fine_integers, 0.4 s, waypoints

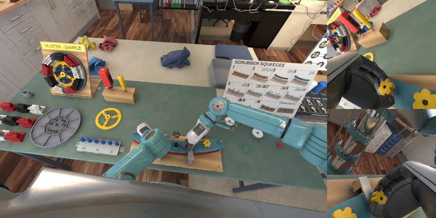R 331 -86 91, -2 3 -100, -68 74 4, 22, tips 16 29 123, 23 66 125, 6 68 125. L 336 120 90, 2 3 -100, -71 -71 -4, 24, tips 15 -27 125, 24 -68 126, 6 -64 125. Base. Camera 97 10 682, 57 8 -82, 14 -99 0
33088,-8590,9058,11356,-29158,-560,2249,1576,2915,12338,2341,6572,12473,645,6755,12477,33605,11976,9011,-28692,11904,-185,2377,1540,-2708,12463,2432,-6797,12590,602,-6372,12541,0,0,0

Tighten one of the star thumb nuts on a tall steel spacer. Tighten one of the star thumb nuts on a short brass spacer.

32853,-8608,9054,4793,-30968,-462,528,1588,4477,11903,2222,5808,12266,599,5655,12081,33584,12188,8936,-25393,17944,-290,414,1740,-5008,11663,2217,-5063,12046,614,-5113,12015,12,2,-2
